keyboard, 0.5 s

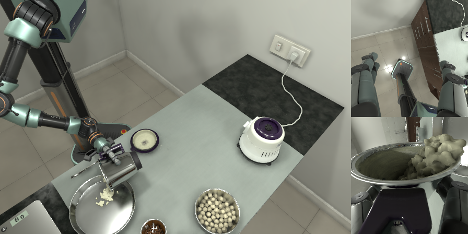R -196 801 411, 68 8 -73, -1 99 10, 95, tips 0 -60 146, 12 53 147, -12 51 147. L -245 405 1348, 40 91 -8, 36 -23 -90, 126, tips 0 75 145, 12 -74 147, -12 -74 147. Camera 940, 1 77 64, 100 -2 0

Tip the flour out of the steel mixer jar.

R> a42 r2 s35 i4 e1 l4 x15
